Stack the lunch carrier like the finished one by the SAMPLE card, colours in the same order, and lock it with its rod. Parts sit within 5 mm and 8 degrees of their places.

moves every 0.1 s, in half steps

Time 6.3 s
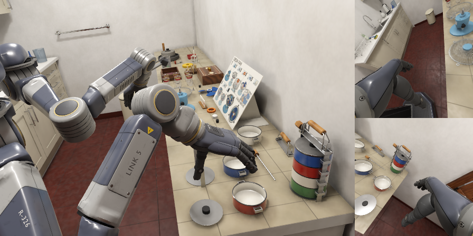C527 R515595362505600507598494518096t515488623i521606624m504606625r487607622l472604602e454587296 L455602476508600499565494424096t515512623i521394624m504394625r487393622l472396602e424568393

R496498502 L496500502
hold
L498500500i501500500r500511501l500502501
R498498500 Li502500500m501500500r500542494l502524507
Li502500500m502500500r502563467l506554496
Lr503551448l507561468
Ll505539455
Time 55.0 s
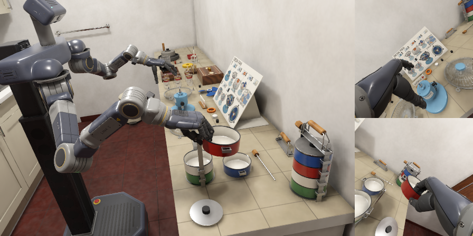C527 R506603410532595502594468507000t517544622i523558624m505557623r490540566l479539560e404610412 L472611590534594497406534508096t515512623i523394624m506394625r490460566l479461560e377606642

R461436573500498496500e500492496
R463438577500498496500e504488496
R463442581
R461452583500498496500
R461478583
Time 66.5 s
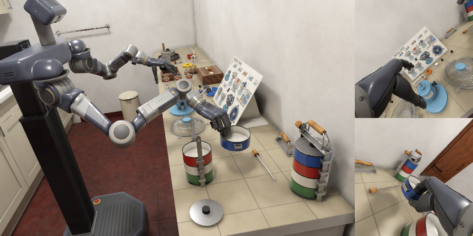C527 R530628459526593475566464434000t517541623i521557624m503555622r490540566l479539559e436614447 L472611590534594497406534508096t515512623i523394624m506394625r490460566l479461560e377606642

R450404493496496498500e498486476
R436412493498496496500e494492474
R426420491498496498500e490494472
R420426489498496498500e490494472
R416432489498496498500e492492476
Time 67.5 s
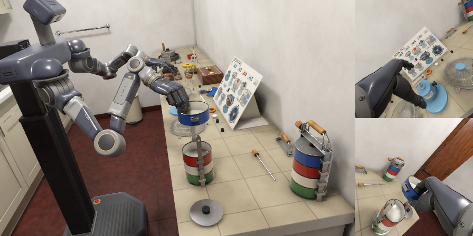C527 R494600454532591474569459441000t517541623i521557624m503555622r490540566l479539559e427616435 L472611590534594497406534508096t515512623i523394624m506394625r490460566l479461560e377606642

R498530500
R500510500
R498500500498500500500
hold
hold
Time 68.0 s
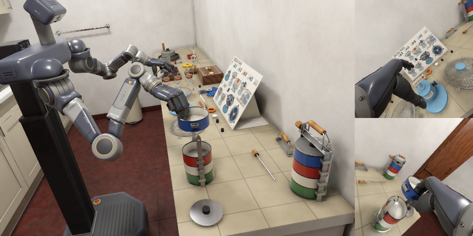C527 R494604454531591473570459441000t517541623i521557624m503555622r490540566l479539559e424619435 L472611590534594497406534508096t515512623i523394624m506394625r490460566l479461560e377606642

hold
R498502500500496500500
R496506500498492498500
R494510498496490498500
R494516498498490498500
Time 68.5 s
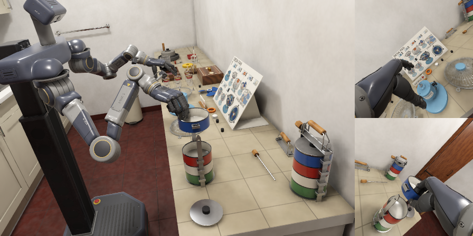C527 R494606454533591474572458445000t517541623i521557624m503555622r490540566l479539559e421621434 L472611590534594497406534508096t515512623i523394624m506394625r490460566l479461560e377606642

R496528498498494500500
R498536500e474522498
R498540500e472522498
R498542500500498498500e468526502
R496548500e464528506
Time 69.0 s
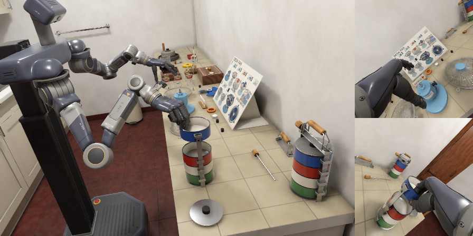C527 R493616454534591474574458448000t517541623i521557624m503555622r490540566l479539559e413627434 L472611590534594497406534508096t515512623i523394624m506394625r490460566l479461560e377606642

R496554500
R496552500
R496544500
R496534500
R496524500
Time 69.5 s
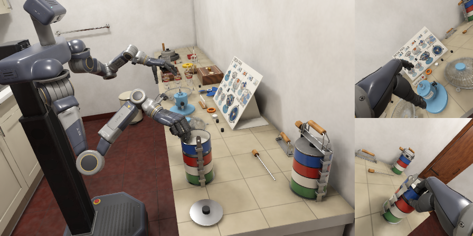C527 R493630454534591475574457448000t517542623i521557624m503555622r490540566l479539559e404634437 L472611590534594497406534508096t515512623i523394624m506394625r490460566l479461560e377606642

R496512498
hold
hold
R498500500
R496500498
hold
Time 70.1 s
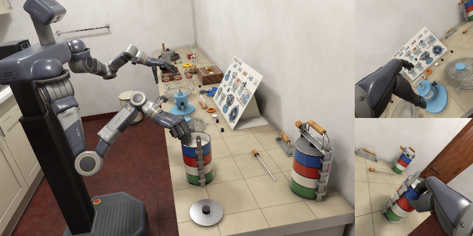C527 R493631454534591475574458448000t517542623i521557624m503556622r490540566l479539559e402635437 L472611590534594497406534508096t515512623i523394624m506394625r490460566l479461560e377606642

hold
R496502498t500511496i500492497m501495497
Rt500504499i500497499m500498499
Rt500499500i500501500m500501500
Rt500498500i499502500m499502500
Rt500497500
Ri500501500
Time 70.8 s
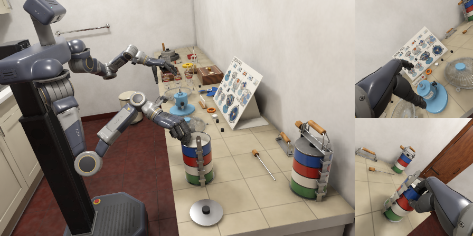C527 R492632454534591474574458448004t517540623i521560624m502558623r490540566l479539559e402636437 L472611590534594497406534508096t515512623i523394624m506394625r490460566l479461560e377606642

R498498500
Ri500499500
Ri500497500
hold
Ri500497499
R498494500t500496500i500501499m500504500 L498496500t500496501i500507501m500504500
R498470500t499483501i501514501m501515502e526482488 L498480500t500488501i500515501m500512500
R498440498t498480501i502522501m502518503e542470481 L498462500i501514501m500512500
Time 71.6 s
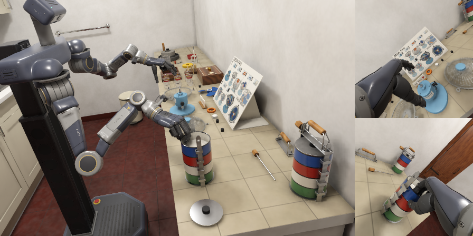C527 R493629454534590474574457448014t517533624i521562624m502564623r490540566l479539559e404634436 L472609590534594497406534508092t515507624i523403626m506399625r490460566l479461560e378605642

R492422494502494502500t498484501i502517501m502513502e544464479 L498448500t500487500i501511500m500512500
R486418488502486502500t499492500i502507500m503506501e532466474 L498444500t500488500i500511500m500512500
R476442476500478502500t500496500 L496452500t500487500i500511500m500512500
R468472468500470504500 L496464500t500487500i500511500m500512500
R466490474502464504500 L496480500t500489500i500505500m500511500
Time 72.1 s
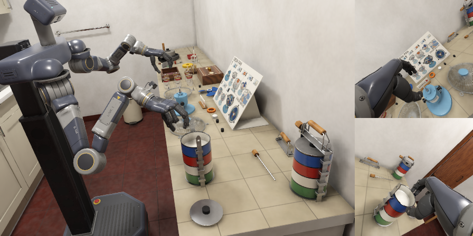C527 R488613449535592481583460461045t515517625i524578625m506577625r490540566l479539559e405629429 L472597591534594497406534508053t515487624i524421626m506418625r490460566l479461560e383596645

R466494484502464502500 Lt500497500i500505500m500505500
R468496496502464502500 Lt500498500m500504500
R470496506500464504500e458504489 Lt500499500
R470498514500464504500e464500488 Lt501488498i499506498m500507498r500500498l500500498
R468498518502464504500 Lt500497500i500502500m500502500r500500499l500500499
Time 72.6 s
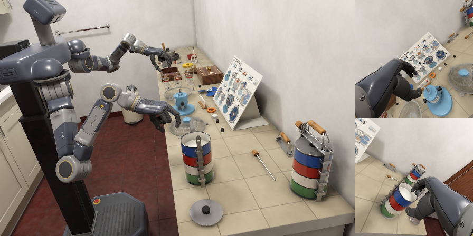C527 R480612450537593494592463491046t515516625i524578625m506577625r490540566l479539559e392631426 L472596591534594497406534508038t515480624i524427625m506427625r490460566l479461560e383595645

R468498520502466504500 Lt500501500i500499500m501499500
R470496524502464502500 Lr500500501l500500501
R472496526502464502500 Li500498500
R472496526502468504500 Lm500499500
R476496522502474504500
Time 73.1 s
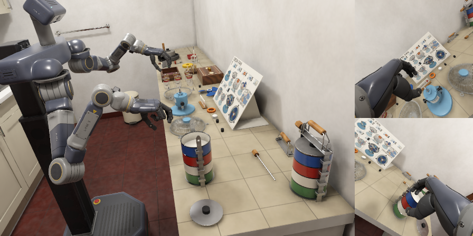C527 R472611457534594507591465522046t515516625i524578625m506577625r490540566l479539559e386632425 L472596591534594497406534508040t515481624i524426625m507426625r490460566l479461560e383596645

R484498516502480502500
R492500510
hold
R496498500500498500500
hold
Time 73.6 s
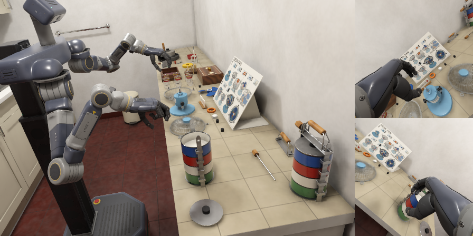C527 R470611460532594511589466530046t515516625i524578625m506577625r490540566l479539559e386631425 L472596591534594497406534508040t515481624i524426625m507426625r490460566l479461560e383596645

hold
R500500500
hold
R498500500 B501498499
B505491494
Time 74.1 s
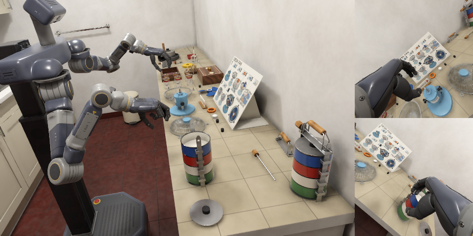C527 R470611459532594511589466530046t515516625i524578625m506577625r490540566l479539559e386631425 L472596591534594497406534508040t515481624i524426625m507426625r490460566l479461560e383596645

B511482488
B517473482
B522465476
B526458471
B528452468
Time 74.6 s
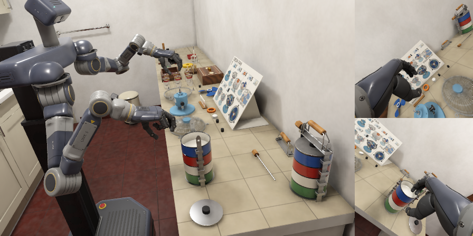C527 R476611435533594508591466523046t515516625i524578625m506577625r490540566l479539559e390632407 L489596566534594494407534516040t515481624i524426625m507426625r490460566l479461560e404595627

B530448465
B532445463
B533444462
B533444462
L498498498 B532447464
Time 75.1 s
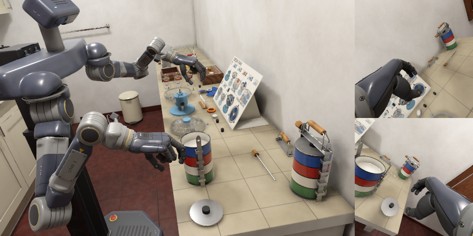C527 R483611389534594504594466510046t515516625i524578625m506577625r490540566l479539559e394631374 L514596517532594490410534529040t515481624i524426625m507426625r490460566l479461560e439596589

B529451466
B526456470
B523462474
B519469479
B513478485
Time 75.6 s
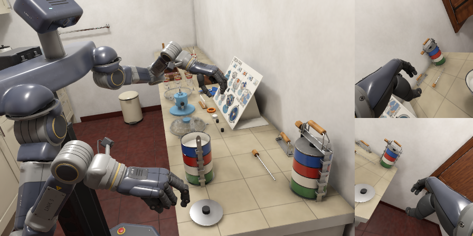C527 R484611353534594500594466499046t515516625i524578625m506577625r490540566l479539559e393632348 L528596476531594487414534538040t515481624i524426625m507426625r490460566l479461560e462595557

B508487491
hold
hold
hold
hold
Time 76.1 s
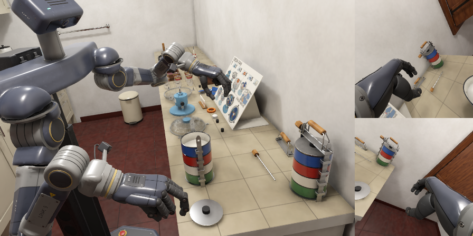C527 R483611349534594499594466498046t515516625i524578625m506577625r490540566l479539559e393632345 L530596472531594485415534539040t515481624i524426625m507426625r490460566l479461560e465596553

hold
hold
hold
hold
R506512520496490502500
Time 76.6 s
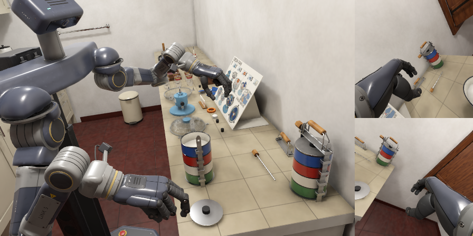C527 R484611349534594499594466498046t515516625i524578625m506577625r490540566l479539559e393631345 L530596471531594486415534540040t515481624i524426625m507426625r490460566l479461560e465595553

R515526540492480502500
R523536554490472504500
R525542562488468504500
R527544564486466504500
R527544566486466504500e518500500
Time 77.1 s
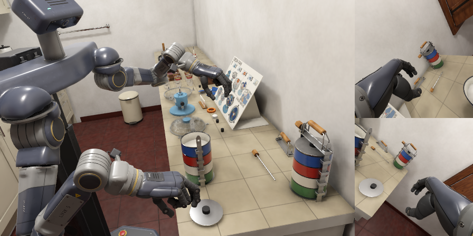C527 R490621363531595498592471526046t515516625i524578625m506577625r490540566l479539559e397634348 L530596471531594486415534540040t515481624i524426625m507426625r490460566l479461560e465595553

R525544566488466506500
R525544564488468506500
R527544564486466504500
R527544566486466504500
R527544566488466504500
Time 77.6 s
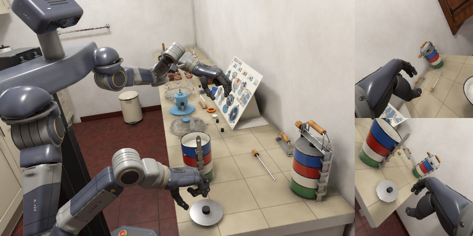C527 R498634381526596495579481558046t515516625i524578625m506577625r490540566l479539559e405633346 L530596471531594486415534540040t515481624i524426625m507426625r490460566l479461560e465595553

R525544564488466504500
R525548562488468504500e546486491
R523550558490472504500e542488495
R512550536494482502500
R502546514498492500500
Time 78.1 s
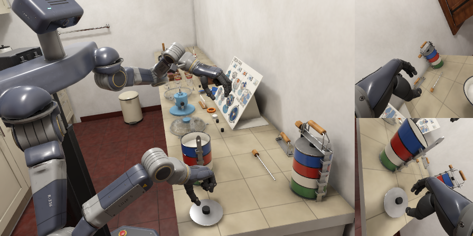C527 R504648396524597492561492579046t515516625i524578625m506577625r490540566l479539559e415630345 L530596471531594486415534540040t515481624i524426625m507426625r490460566l479461560e465595553

R498528502
hold
hold
hold
R500518500t500505500i500497500m500496500
